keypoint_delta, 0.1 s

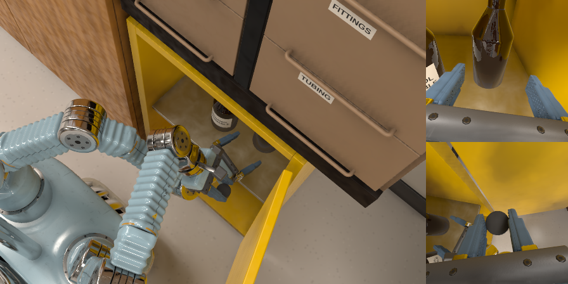R 93 1217 350, 57 79 -22, -36 0 -93, 35. L 171 1396 517, 77 30 56, 57 4 -82, 94. Camera 1509, 5 93 36, 100 -6 0

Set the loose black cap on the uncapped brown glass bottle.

R500500500488500468513500533 L519517489496472543467479519
